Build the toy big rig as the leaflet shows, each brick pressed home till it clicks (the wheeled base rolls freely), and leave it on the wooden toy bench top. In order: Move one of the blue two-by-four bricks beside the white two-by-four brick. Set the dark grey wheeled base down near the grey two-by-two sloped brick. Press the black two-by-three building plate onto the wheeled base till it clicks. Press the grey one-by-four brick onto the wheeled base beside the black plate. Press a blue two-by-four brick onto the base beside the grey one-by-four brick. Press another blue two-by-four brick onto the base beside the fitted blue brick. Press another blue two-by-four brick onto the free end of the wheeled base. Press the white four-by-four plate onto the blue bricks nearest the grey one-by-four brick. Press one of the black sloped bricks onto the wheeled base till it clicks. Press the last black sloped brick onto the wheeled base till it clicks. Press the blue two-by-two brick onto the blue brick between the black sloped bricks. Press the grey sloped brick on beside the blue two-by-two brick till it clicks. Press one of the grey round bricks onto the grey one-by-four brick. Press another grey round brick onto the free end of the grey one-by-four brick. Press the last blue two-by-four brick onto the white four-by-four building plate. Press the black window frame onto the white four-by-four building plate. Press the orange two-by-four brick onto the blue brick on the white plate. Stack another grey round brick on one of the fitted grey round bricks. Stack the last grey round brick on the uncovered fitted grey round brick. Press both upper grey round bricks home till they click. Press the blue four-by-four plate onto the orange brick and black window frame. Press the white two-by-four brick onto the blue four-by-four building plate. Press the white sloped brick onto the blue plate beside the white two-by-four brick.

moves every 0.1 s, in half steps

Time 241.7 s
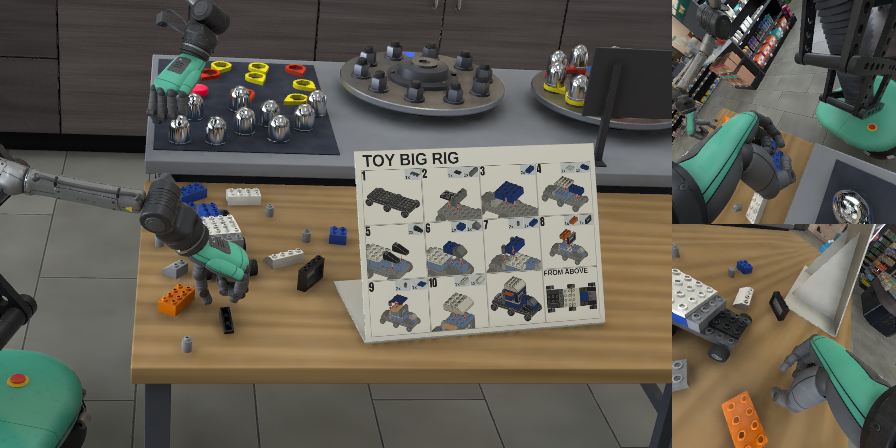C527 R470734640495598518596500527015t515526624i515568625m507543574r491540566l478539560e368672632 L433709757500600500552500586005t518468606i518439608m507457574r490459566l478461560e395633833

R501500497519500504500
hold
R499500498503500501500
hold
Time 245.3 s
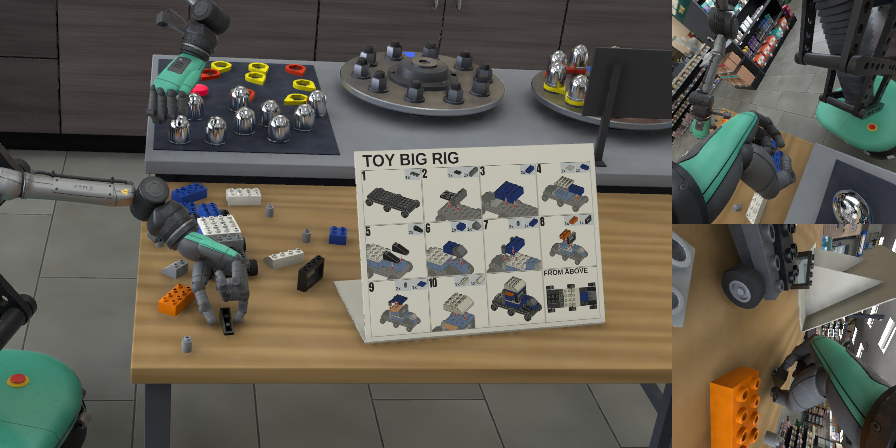C527 R472737630519570432596500527015t515526624i515568625m507543574r491540566l478539560e362679633 L433709757500600500552500586005t518468606i518439608m507457574r490459566l478461560e395633833

Rt500503500i500497500
Rt500505500i500495500
Rt500505500i500495500
Rt500505500i501494500
Rt500504500i501494500
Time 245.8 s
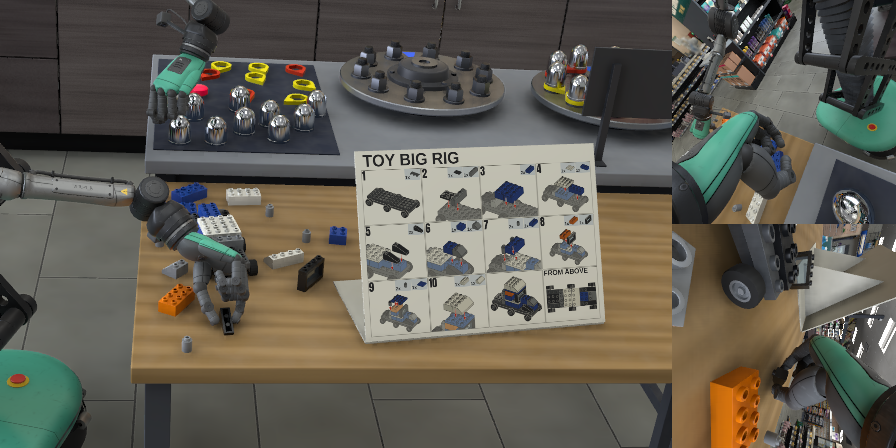C527 R472737630519570432596500527007t515531624i515563626m507543574r491540566l478539560e362679633 L433709757500600500552500586005t518468606i518439608m507457574r490459566l478461560e395633833

Rt500504500i501494500
Rt500501500i500499500
Rt500505498i500495498m500500499r499500499l500500499
Rm500500497r500500497l501500497
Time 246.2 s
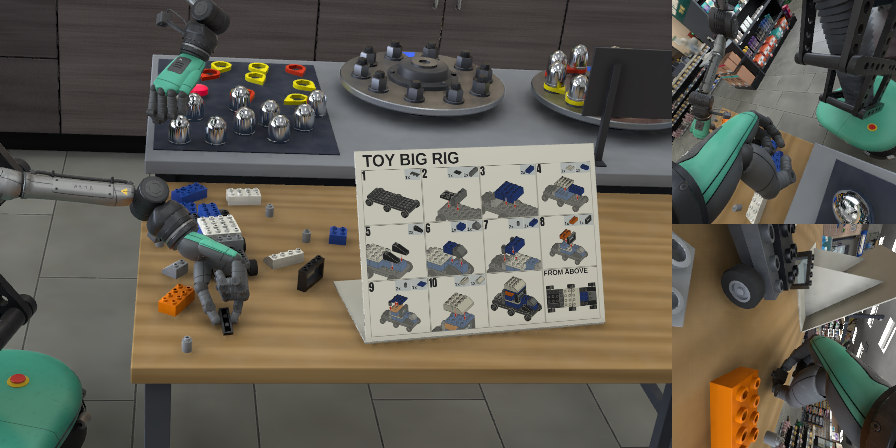C527 R472737630519570432596500527005t515532625i516560626m507543574r490540566l478539560e362679633 L433709757500600500552500586005t518468606i518439608m507457574r490459566l478461560e395633833

Rt501507498i501493498
Rm500500497r500500497
Rm500500497r500500497l500501498
Rt500506499m500500497
